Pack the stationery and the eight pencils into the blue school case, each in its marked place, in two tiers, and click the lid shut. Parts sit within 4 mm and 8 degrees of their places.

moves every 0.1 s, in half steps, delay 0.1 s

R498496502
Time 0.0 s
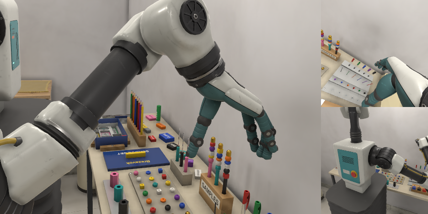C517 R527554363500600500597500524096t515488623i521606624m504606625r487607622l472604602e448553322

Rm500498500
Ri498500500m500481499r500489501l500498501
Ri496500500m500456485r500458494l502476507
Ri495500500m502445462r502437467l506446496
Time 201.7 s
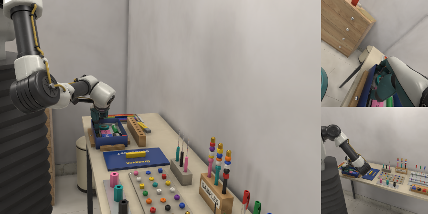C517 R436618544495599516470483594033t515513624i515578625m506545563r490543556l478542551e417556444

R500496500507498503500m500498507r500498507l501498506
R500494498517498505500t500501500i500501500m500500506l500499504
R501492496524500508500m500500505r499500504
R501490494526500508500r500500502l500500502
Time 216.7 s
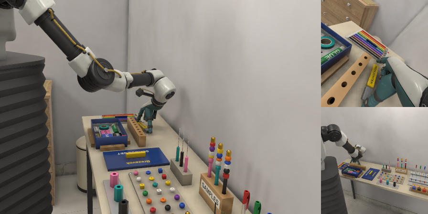C517 R486623564488599493459502591086t514481620i522619618m506543574r490541566l479539560e445554498

Ri499495502
Rt501502500i500495502
Rt500498499i500495502
Ri500495502
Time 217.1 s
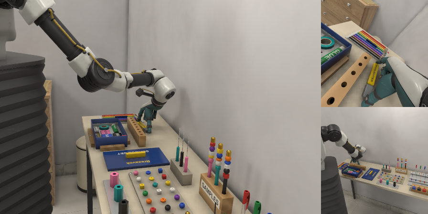C517 R486623564488599493459502591076t516487623i522613621m506543574r490541566l479539560e445554498

Ri500495502
Rt500501501i500495502
Ri500495502
Ri499495502
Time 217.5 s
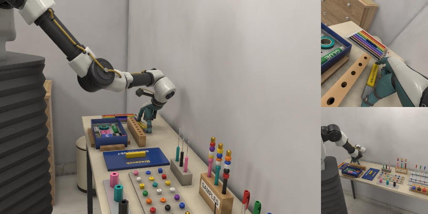C517 R486623564488599493459502591077t515484622i522609622m506543574r490541566l479539560e445554498

hold
hold
R498490498
R498484498
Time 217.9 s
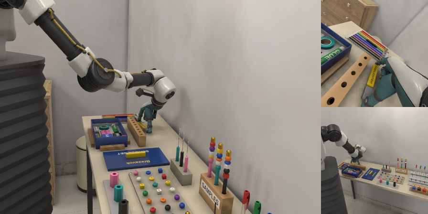C517 R486622564488599493459502591077t515484622i521608623m506543574r490541566l479539560e445554498

R498478500
R496478501
hold
R498492498
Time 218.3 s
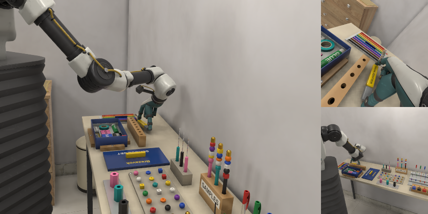C517 R486619564488599493460502591077t515483621i521607623m506543574r490541566l479539560e446554496

hold
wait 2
R496478499500502502500
R493458495501506504500
R482440479504516511500
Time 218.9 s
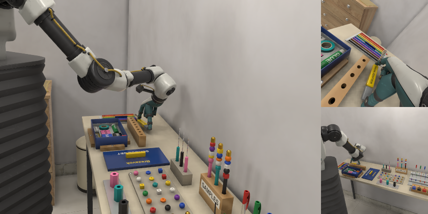C517 R486617564487599493460501592077t515483621i521607623m506543574r490541566l479539560e447553493

R464432460508528521500
R445430443510534525500
R430438435510534525500
R413464432501522518500
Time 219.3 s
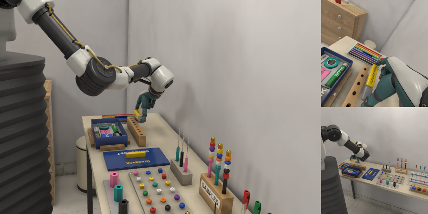C517 R478604556475597502479493597077t515483621i521607623m506543574r490541566l479539560e451545465

R401492434493510507500
R397514435488498500500
R399522437487492496500
R410524439487488494500
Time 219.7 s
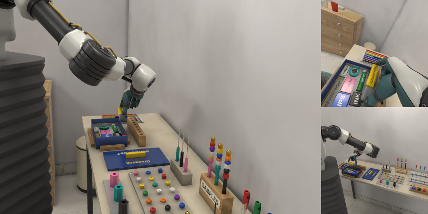C517 R458603542471596499484496599077t515483621i521607623m506543574r490541566l479539560e452532446

R421522445486486492500
R439516456489488494500
R459510473493492495500
R478504488
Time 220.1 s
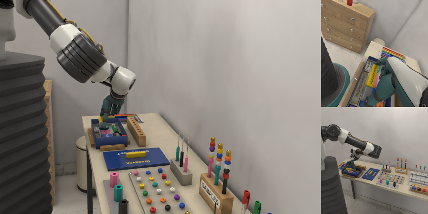C517 R445607531475596490477504597077t515483621i521607623m506543574r490541566l479539560e448532441

hold
hold
R500498502
hold
